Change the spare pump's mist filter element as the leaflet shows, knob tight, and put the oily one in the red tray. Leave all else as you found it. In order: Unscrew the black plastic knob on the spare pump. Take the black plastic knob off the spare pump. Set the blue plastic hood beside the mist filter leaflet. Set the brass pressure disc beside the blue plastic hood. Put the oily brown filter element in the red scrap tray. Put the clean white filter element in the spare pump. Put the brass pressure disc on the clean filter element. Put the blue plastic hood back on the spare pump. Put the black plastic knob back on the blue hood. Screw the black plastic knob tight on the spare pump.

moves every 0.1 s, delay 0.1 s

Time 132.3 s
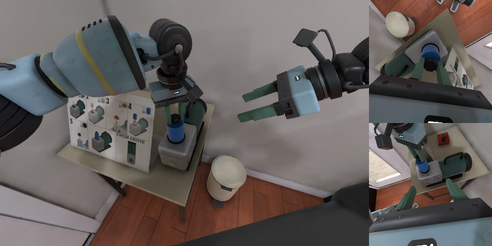C546 R538556320431566530541502591076e642539267 L494577327500600500402500478030e428534287 E488546

L500500500500555500500
L500500500501556500500
L500500500500556500500
L500500500500543500500
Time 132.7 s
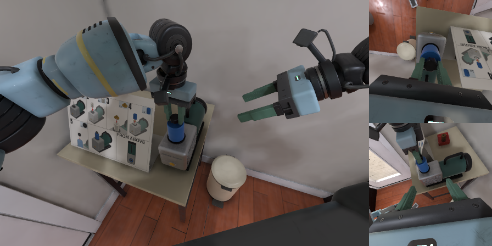C546 R538556320431566530541502591076e642539267 L494577327500600500413500549030e429535287 E488546

L500500500500521500500
hold
hold
L500500500500500500513
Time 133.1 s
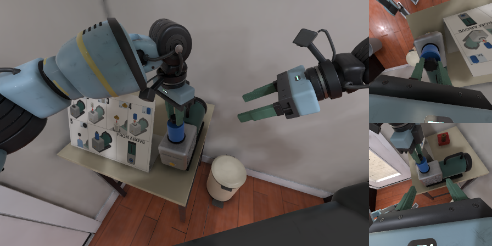C546 R538556320431566530541502591076e642539267 L494577327500600500431500572030e429535287 E488546

hold
hold
hold
L500500500500496500500
